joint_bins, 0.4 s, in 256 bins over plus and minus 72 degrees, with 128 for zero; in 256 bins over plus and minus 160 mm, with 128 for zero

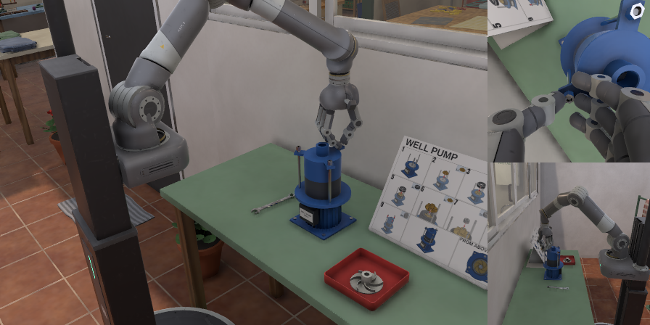R joints -14 43 -51 97 19 69 133, 585 -223 263, 0 0 -100, -93 38 -1, 11, tips 0 -17 175, 30 12 176, 0 17 178, -30 13 176. Torso joints 840. Camera -330 -1245 891, 44 78 -45, 85 -53 -8

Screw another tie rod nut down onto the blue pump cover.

128 128 128 128 128 128 128 37 128 123 128 128 136 129 128 130 128 128 132 129 128
